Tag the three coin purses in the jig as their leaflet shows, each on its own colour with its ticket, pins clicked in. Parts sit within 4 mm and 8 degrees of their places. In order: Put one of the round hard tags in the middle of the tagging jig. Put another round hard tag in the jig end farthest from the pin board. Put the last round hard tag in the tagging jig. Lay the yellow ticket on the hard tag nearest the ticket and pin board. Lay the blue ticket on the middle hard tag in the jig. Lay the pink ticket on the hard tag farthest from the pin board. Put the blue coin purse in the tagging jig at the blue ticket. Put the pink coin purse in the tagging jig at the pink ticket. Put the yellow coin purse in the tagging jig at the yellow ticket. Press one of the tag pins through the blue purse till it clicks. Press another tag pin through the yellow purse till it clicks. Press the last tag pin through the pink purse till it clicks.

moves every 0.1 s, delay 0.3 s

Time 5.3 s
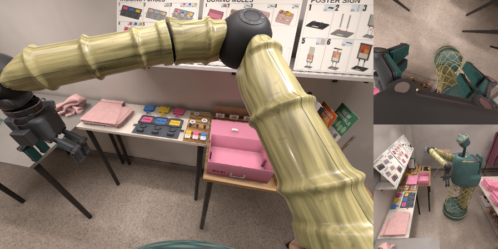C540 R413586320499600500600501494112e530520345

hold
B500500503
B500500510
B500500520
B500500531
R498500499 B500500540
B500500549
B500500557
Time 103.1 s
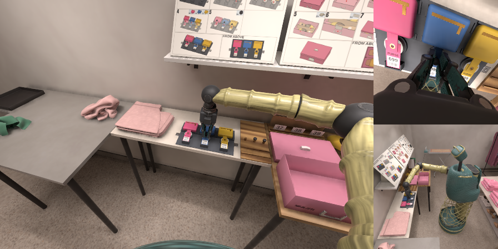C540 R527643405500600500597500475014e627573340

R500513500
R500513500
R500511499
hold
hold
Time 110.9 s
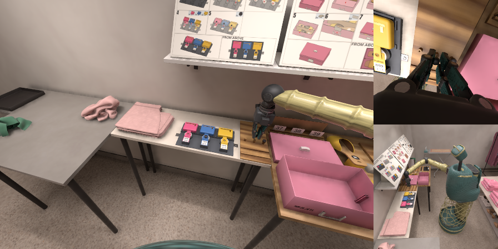C540 R591639399500600500597500474014e663572303

R452500498e479498526
R456501498e480501523
R462499499e482499520
R468501499e485502516
R475500500e486499514
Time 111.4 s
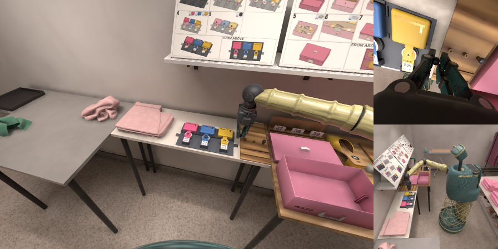C540 R568640399500600500597500474014e654573316

R481505499e490503510
R490505499
R496506499
hold
hold
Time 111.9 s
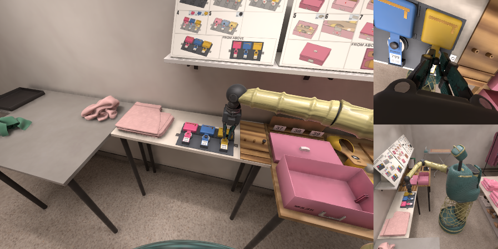C540 R552640398500600500597500474014e646572324

hold
hold
hold
R500502500
R500505500
R500506500
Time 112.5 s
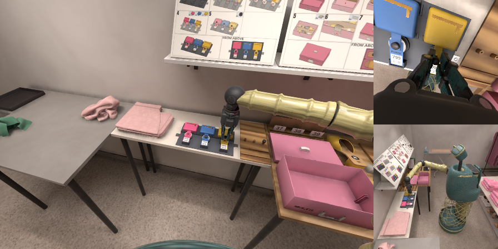C540 R551641398500600500597500474014e646573325

R500506500
R500505500
R500505500
R499507500
R499510500
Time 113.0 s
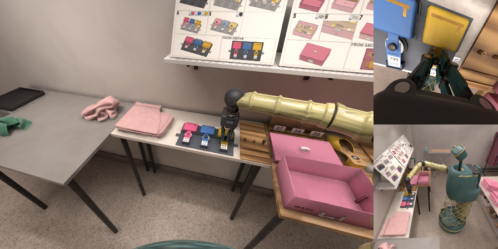C540 R551644398500600500597500474014e646574325

R499511500
R500512500
R500514500
R500513500
hold
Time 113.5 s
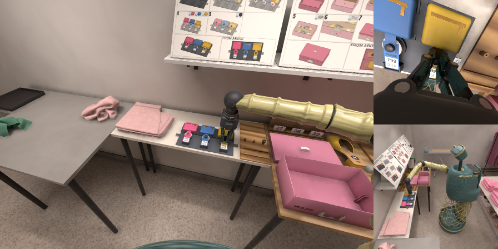C540 R551646399500600500597500475014e645575325

hold
R500507500
R500502500
R500499500
R500496500
hold
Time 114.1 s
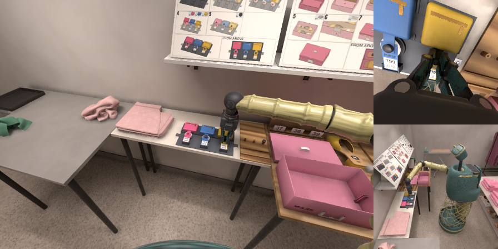C540 R552647399500600500597500475014e645575325

hold
R499499500
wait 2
R499501500
R500503500
hold
R500501500500500500526
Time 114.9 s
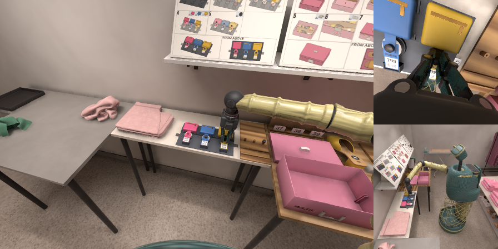C540 R551646398500600500597500474014e645575325

hold
hold
hold
R499498499
R499493499e500502500
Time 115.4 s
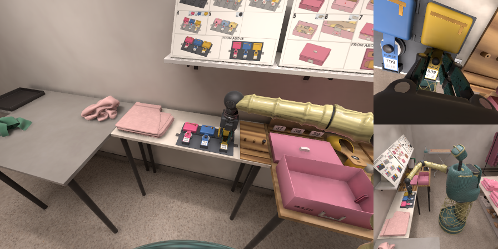C540 R551647399500600500597500475038e645575325

R502488500e502499498
R513488500
R527489499
R540493498
R549498497
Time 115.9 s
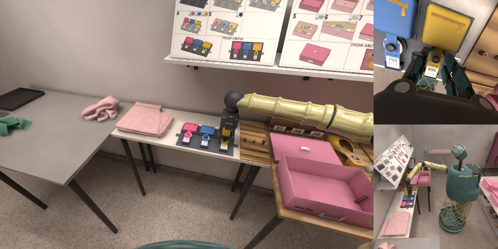C540 R552645398500600500597500474040e646575324

R552500497e526503469
R551500498e522504472
R548500498e520502473
R545500498e516500477
R539500498e514501479
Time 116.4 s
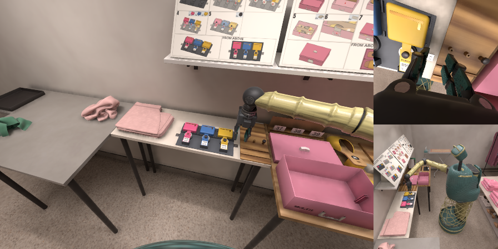C540 R574641397499600500597501475040e657573312

R533500498e510501484
R526500499
R520499499
R513499499
R508500500
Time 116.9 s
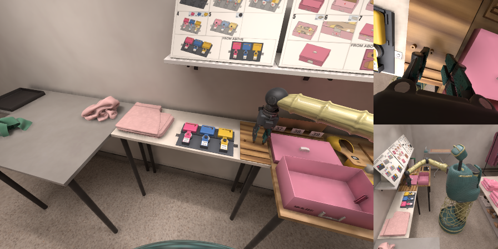C540 R597642396499600500597501475040e666575299

R503500500
hold
hold
hold
hold
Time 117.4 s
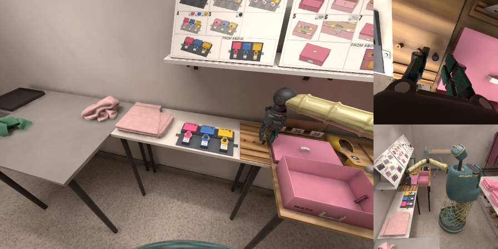C540 R604642396500600500597500475040e668574295

R499503500500500500484
R499507500
R499509500
R499509500
R499507500
R500505500
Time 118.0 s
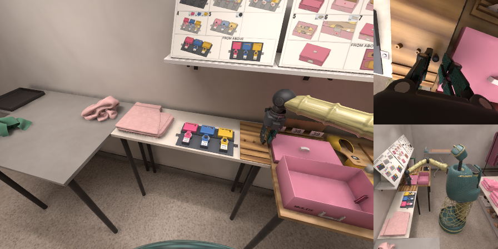C540 R604644396500600500597500475024e668575295

hold
hold
R499499499500500500490
hold
hold
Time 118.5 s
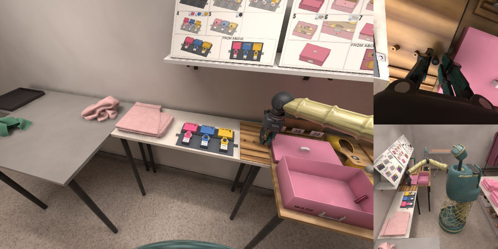C540 R604647396500600500597500475024e668576296

hold
R499500500500500499493
hold
hold
hold
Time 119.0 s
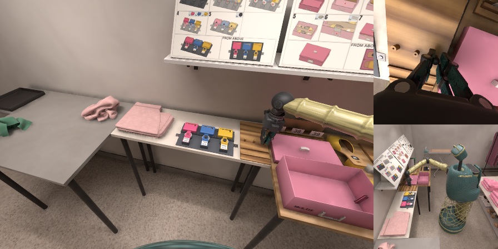C540 R604647396500600500597500474015e668576296

R500496500
R500492500
R499488500
R499488500
R499491500
R500494500
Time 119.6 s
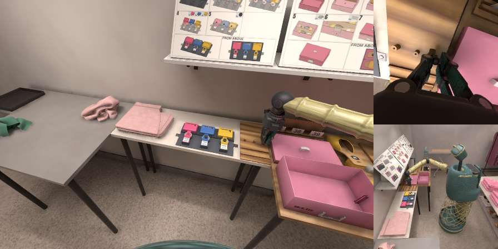C540 R604646396500600500597500475014e668575296

hold
hold
hold
hold
hold
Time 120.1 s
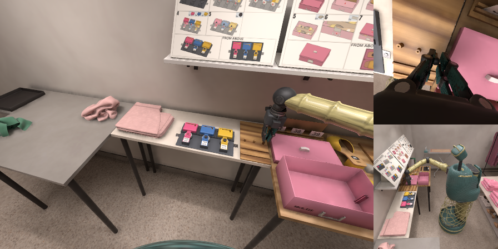C540 R604642396500600500597500475014e668573295

R496495500
R490491501e497501505
R476492503
R462497505
R453499507
R449500508
R447499507e477500531
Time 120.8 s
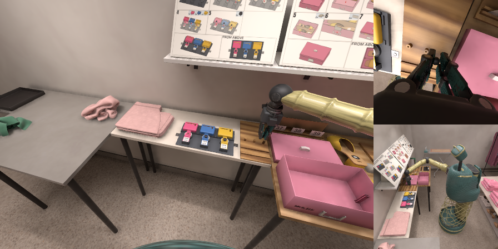C540 R597638397500600500597500474014e666573298

R447500507e475504532
R447500507
R447500508
R447501507
R447499508
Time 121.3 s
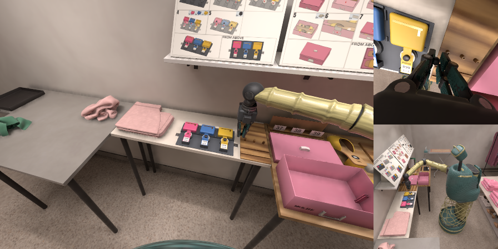C540 R569639401501600500597499474014e654573315

R447499507e468502528
R447500507e464504529
R448500508e462502528
R448499508e462501526
R450500507
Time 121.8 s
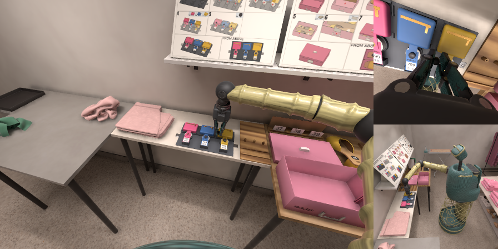C540 R540639405501600500597499474014e637572332

R453499507
R460500506
R466500505
R473502503
R480503503
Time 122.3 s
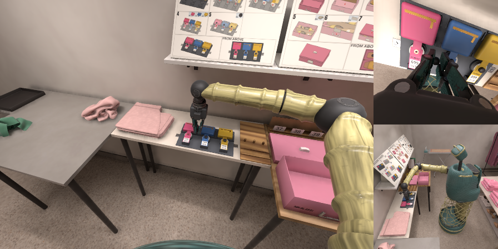C540 R513640410501600499597499475014e616573346

R489505501
R496505500
R500503500
R500501500
hold
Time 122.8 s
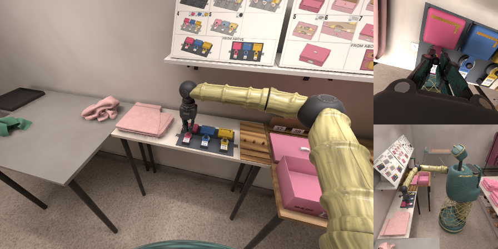C540 R502642411500600500597500474014e605573351

hold
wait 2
R500502500
R500505500
R500506500
R500506500
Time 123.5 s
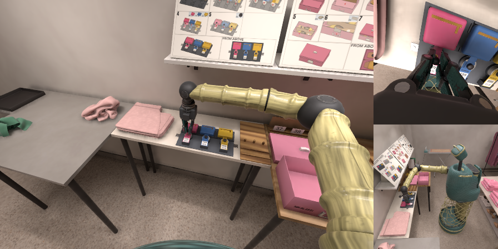C540 R502642411500600500597500475014e605573351

R499506500
R499506500
R500508500e500507500
R500510499e500508500
R500511499
